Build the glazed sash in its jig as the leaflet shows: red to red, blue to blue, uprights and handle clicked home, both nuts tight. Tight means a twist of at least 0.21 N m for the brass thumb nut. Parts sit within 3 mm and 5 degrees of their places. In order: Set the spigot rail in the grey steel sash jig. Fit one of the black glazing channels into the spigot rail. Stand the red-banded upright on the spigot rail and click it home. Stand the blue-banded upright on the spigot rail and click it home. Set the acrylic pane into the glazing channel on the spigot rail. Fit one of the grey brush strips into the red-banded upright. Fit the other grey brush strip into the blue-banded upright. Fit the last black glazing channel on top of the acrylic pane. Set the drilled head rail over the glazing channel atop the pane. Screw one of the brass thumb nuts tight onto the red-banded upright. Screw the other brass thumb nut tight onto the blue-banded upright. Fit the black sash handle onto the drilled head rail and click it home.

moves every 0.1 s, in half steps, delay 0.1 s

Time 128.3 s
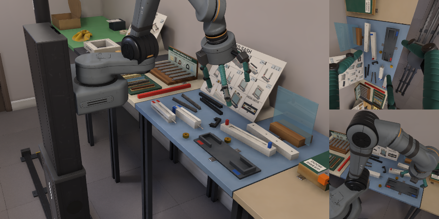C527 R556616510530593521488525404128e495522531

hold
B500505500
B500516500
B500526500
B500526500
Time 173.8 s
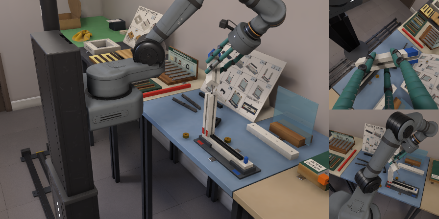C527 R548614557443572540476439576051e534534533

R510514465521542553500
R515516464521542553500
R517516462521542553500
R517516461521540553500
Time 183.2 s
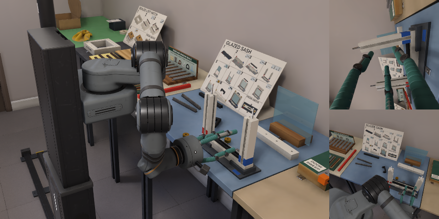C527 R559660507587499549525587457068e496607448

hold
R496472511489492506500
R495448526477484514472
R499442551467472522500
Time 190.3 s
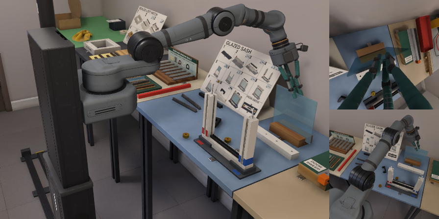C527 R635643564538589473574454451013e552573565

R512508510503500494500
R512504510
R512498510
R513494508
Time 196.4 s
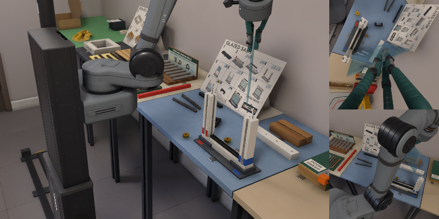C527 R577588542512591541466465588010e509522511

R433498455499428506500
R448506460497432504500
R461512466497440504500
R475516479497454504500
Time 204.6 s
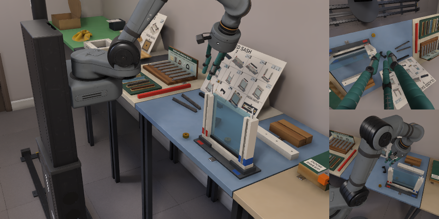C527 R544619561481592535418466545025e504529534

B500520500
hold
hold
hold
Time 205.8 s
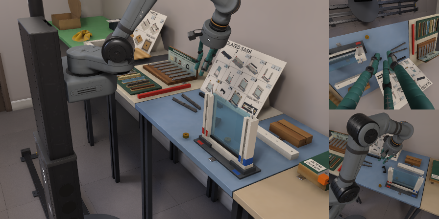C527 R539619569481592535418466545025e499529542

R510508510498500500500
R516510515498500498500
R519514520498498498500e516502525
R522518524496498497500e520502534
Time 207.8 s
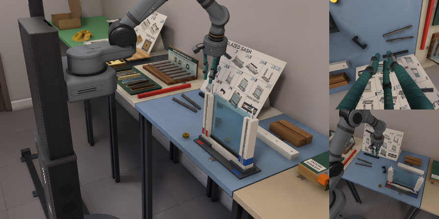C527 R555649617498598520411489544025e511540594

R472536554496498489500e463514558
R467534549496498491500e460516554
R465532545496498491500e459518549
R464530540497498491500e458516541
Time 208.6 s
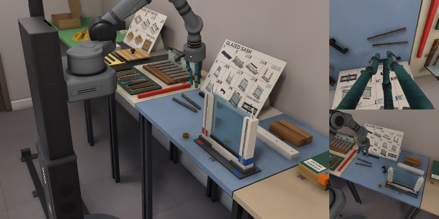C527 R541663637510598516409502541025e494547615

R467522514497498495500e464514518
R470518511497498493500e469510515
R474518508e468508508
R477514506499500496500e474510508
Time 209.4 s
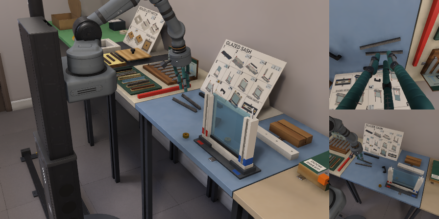C527 R529670641517597514409511540025e482552620

hold
hold
hold
R496530497490498512506
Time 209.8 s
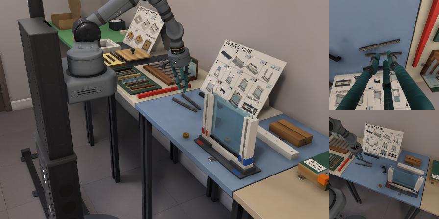C527 R528671642517597514409511540026e481552620

R493560493480498523500
R497568491480498523500
R497558493487500518500
R495544495492500509500
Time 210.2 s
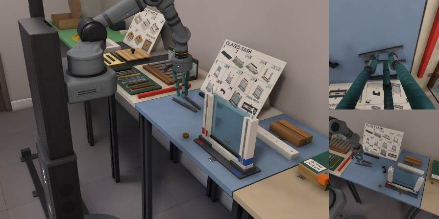C527 R528681640505600503407503538032e490560625

R496534499497500504500
R498520502
hold
hold
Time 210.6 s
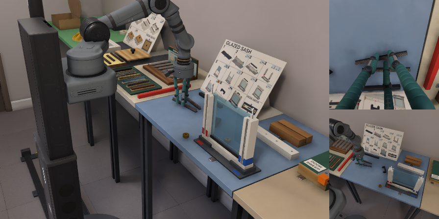C527 R527689640500600499407500538031e495567627

R500498500500500498468
hold
hold
hold
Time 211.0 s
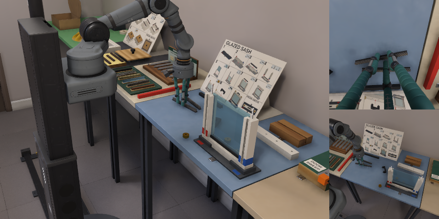C527 R527688640501600500407501538024e494566627

hold
hold
hold
hold
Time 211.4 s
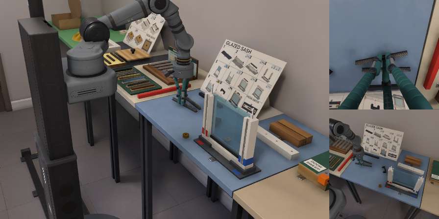C527 R527688640501600500407501538013e494566627

hold
hold
R498470498504506509500
R496440491509516518500
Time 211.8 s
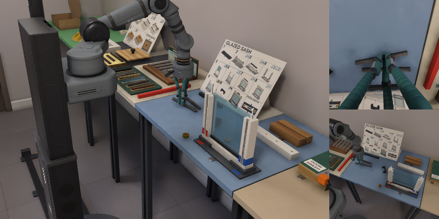C527 R527688640501600500407501538013e494566627

R492424476515532531500
R486422463521544542500
R484422452526552545500
R484424444526554545500
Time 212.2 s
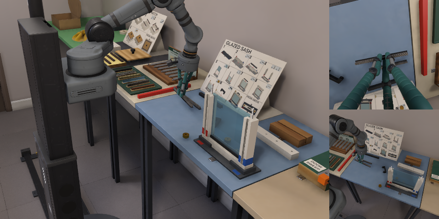C527 R525674635482598511420479556012e500558617

R481424438528554546500e536488391
R481426436530554546500e531494386
R484428434533554545500e530496379
R487430435533554545500
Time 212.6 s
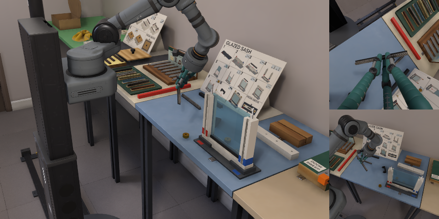C527 R521658623463583541458446573012e507554594

R489432435535552545500
R490434433537550545500
R492436433538548546500
R493438436538548546500
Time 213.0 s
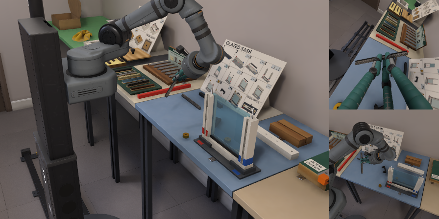C527 R519643608463557574507423563012e512555568

R497442436538546546500
R501444437540544548500
R503448438540542550500
R507452438538540550500
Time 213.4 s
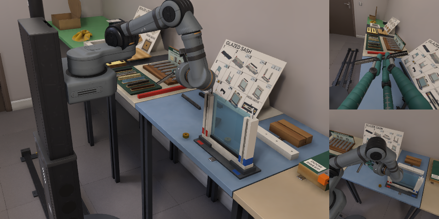C527 R518631595480522595551420530012e513562542

R509456439538540550500
R511460441537538552500
R515464442537536552500
R517468442535536551500
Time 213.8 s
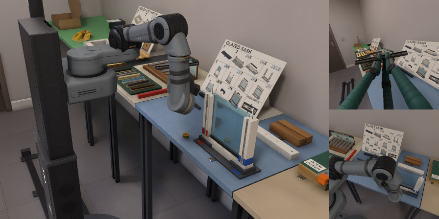C527 R520621582507492599581443489012e506570520

R520472445533536553500
R522476445531536554500
R524484447531536554500
R528490448531538554500e422482494
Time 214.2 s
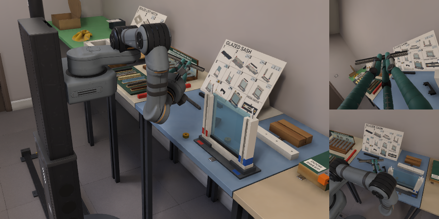C527 R524615569541477588588485455012e493573508

R533496453529538554500
R536502460526536556500
R538514468525534553500
R539522477522532547500
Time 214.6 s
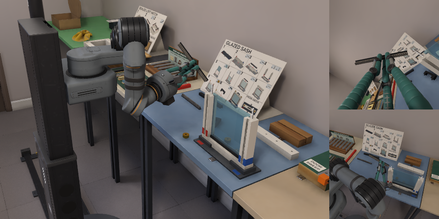C527 R531614559572483567568531434012e478567509

R531522487516526535500
R521518496510518524500
R510510500506510513500
R504504501
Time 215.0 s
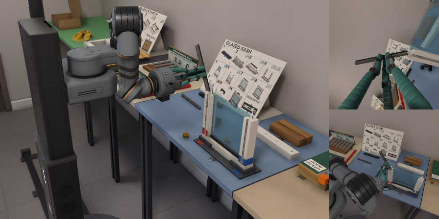C527 R538618556587497550543556429012e474562513

hold
hold
R498508500498498500500
R498514500
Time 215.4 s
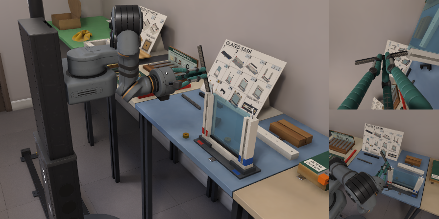C527 R538619556587499548540557429012e474561514

R500512500
R502508500500500502500
R503506505502500502500
R503502505506500503500
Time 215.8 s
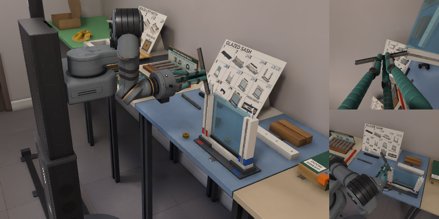C527 R538621556587499549541557429012e475563513

R507500497513500506500
R508498489522500512500
R509498481528500515500
R510500479530502516500
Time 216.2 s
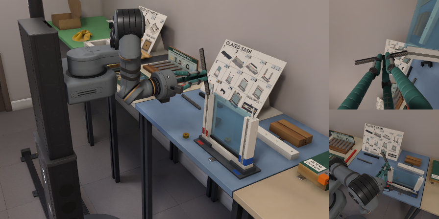C527 R539621555587499549537566435012e476563512

R512502480530502516500
R511504482528500515500
R507508485522500512500
R504510491513500508500
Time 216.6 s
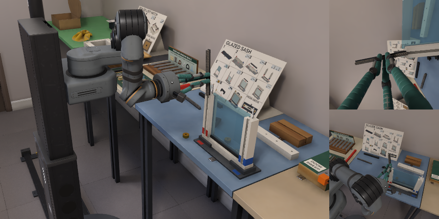C527 R541622551587499549528582451012e478564509

R501506496506500503500
hold
R500500500500502500500
hold
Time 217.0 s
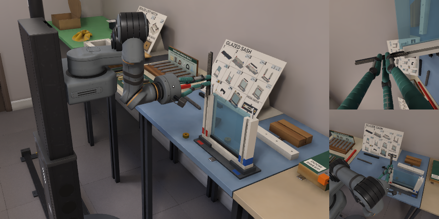C527 R542623550587499549525586456012e478565508

hold
R500524500
R500548500
R500560498
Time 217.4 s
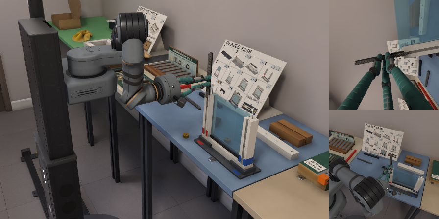C527 R542625550588499548525586456012e478567507

R500562498
R500568500
R500572500
R500574498
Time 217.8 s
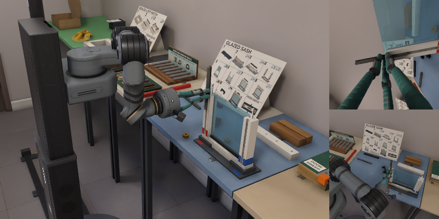C527 R542639550588498548526586457012e479582502

R500572498
R498572500
R498570500
R500556500
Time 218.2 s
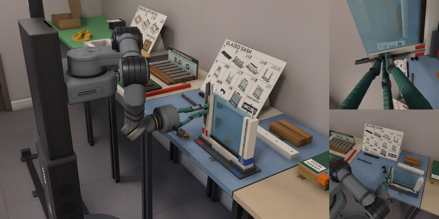C527 R542655549587498548526586457012e479599500

R500538498
R500520500
hold
hold
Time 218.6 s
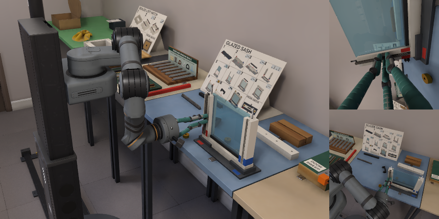C527 R542664549588499548525586456012e479607500

hold
R500502500
R500506500
R500508500
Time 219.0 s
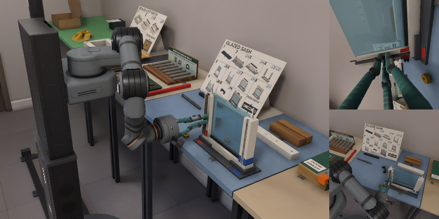C527 R542664550588499548525586456012e479607500

R500508500
R500510500
R500510500
R500510500
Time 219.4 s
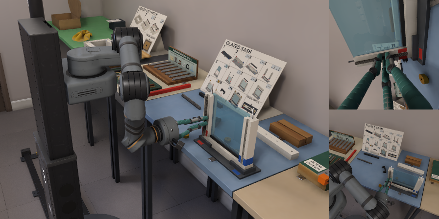C527 R542666550588499548525586456012e479609500

R500500500
hold
hold
hold
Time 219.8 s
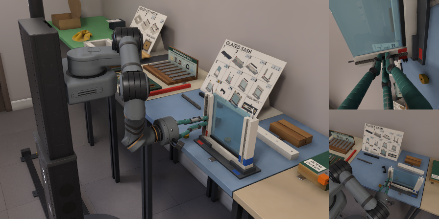C527 R542666550588499548525586456012e479609500

hold
hold
hold
R500500498500500500510
hold
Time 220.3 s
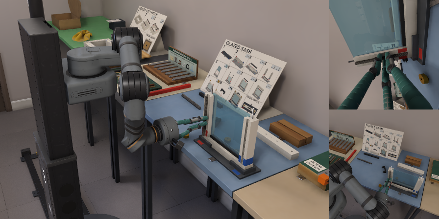C527 R542666550588499548525586456013e479609500

hold
hold
hold
hold
R475500489497496493500
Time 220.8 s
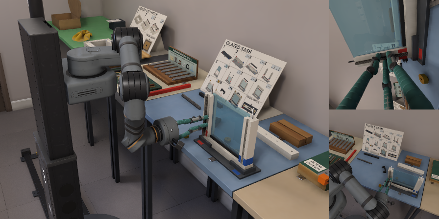C527 R542666549588499548525586456023e479609500

R453498481492492486500
R448496484485484471500
R453496502478476453509
R460498519473472444500
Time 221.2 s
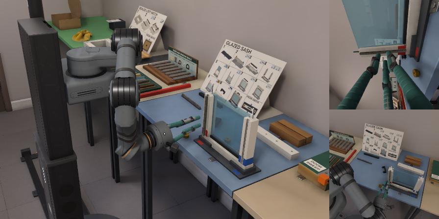C527 R532665547582490556542577452023e473613496

R462496530472474444500
R463494538470476444500
R465494545466476443500
R470494552466476443500
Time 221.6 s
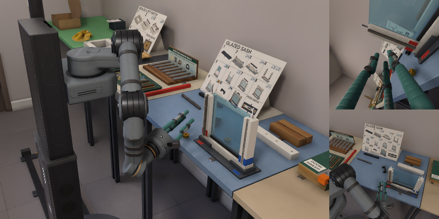C527 R524664553561474575577540451032e478624496

R474494554465476445500
R476496557463476447500
R477494559461476446500
R480494564461476448500
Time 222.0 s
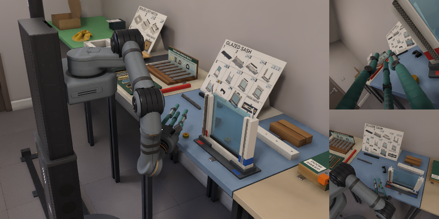C527 R518663565535477591592492462032e490622500

R486496565458474450500
R488496565458472452500
R490496567458472452500
R493496570458472454500
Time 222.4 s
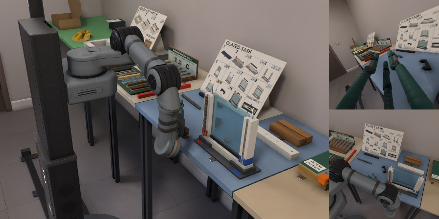C527 R515662579511499599586449490032e503607510

R497496571457468456500
R501496571457466458500
R505496572459466458500e513400630
R508496570458464460500e499406640
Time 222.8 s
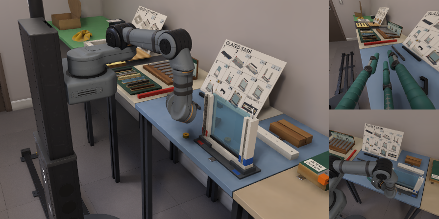C527 R515661595492531595562427529032e511584531

R511496571458462460500
R517498572460458462500
R521500573462456463500
R524500571464456463500
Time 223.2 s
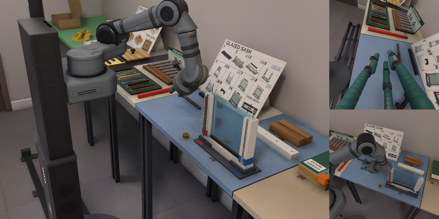C527 R518661610479562575524429566032e510564562

R528500568466454461500
R533502567467454459500
R537506566469454460500
R540508562471452460500
